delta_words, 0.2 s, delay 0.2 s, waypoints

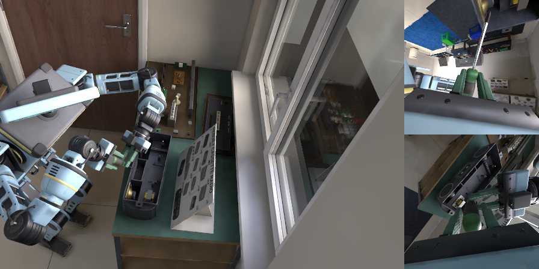R -189 1164 849, 47 81 36, 40 -55 73, 43. L -166 1195 869, -42 54 -73, 80 -17 -58, 25. Base. Camera 1461, 10 75 66, 99 -13 0

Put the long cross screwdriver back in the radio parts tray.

R left 5 up 10 near 5 tipleft 1 close 1 L up 1 tipaway 0 close 24 B500500500
